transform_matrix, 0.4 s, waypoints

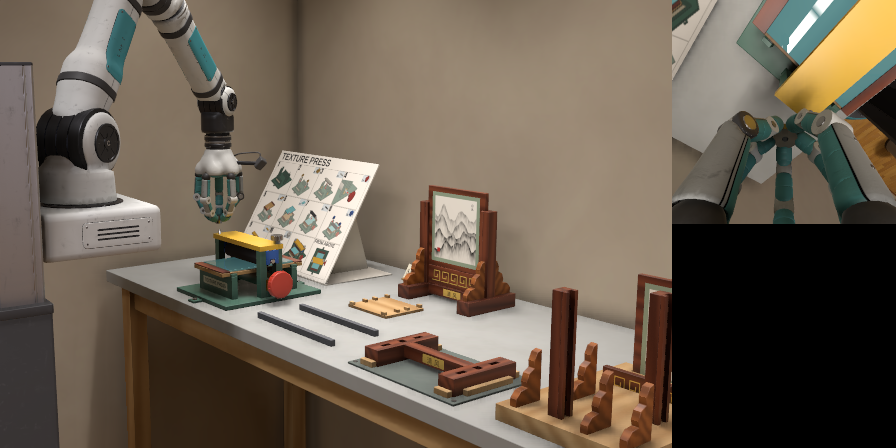R 470 282 158, 0 1 -100, -99 16 0, 19, tips 0 -15 147, 16 -5 146, 11 15 147, -11 15 147, -16 -5 147. Base. Camera -465 -1582 494, 55 82 -17, 83 -56 0
matrix: -0.157 -0.988 0.002 0.470 -0.988 0.157 0.006 0.282 -0.006 -0.002 -1.000 0.158; gripper: 0.019; thumb: 0.000 -0.015 0.147; index: 0.016 -0.005 0.146; middle: 0.011 0.015 0.147; ring: -0.011 0.015 0.147; little: -0.016 -0.005 0.147
base: 0.000 0.000 0.000

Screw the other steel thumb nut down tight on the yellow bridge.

matrix: 0.220 -0.976 -0.004 0.456 -0.976 -0.220 -0.001 0.251 0.000 0.004 -1.000 0.158; gripper: 0.005; thumb: 0.000 0.001 0.138; index: -0.004 0.000 0.134; middle: -0.004 -0.002 0.133; ring: 0.002 -0.004 0.134; little: 0.003 0.005 0.134
